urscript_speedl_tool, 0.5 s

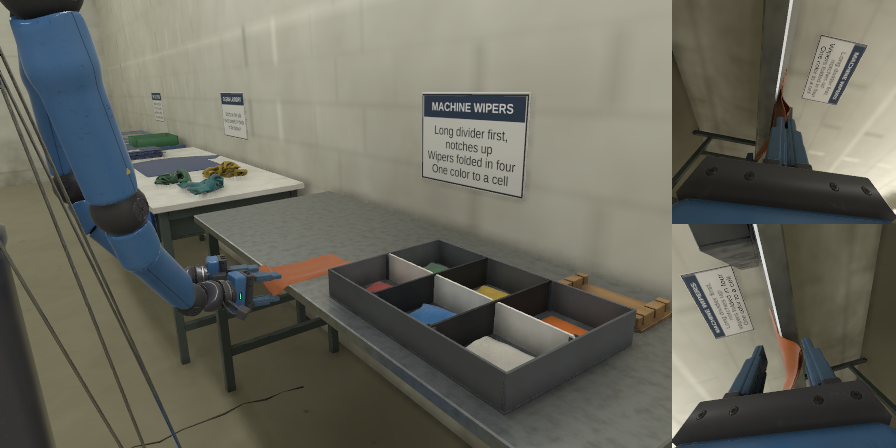R -183 509 1158, 78 16 60, -14 99 -8, 50. L -247 493 1237, 94 5 34, 4 -100 2, 2. Base. Camera 512, -1 29 96, 100 5 0

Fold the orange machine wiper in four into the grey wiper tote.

speedl(in_tool([-0.001, -0.023, -0.009, 0.11, 0.00, 0.00]), a=5) # right
rq_move(119) # right
speedl(in_tool([0.000, 0.000, 0.000, 0.00, 0.00, 0.00]), a=5) # left
rq_move(255) # left
set_base([0.000, 0.000, 0.000])
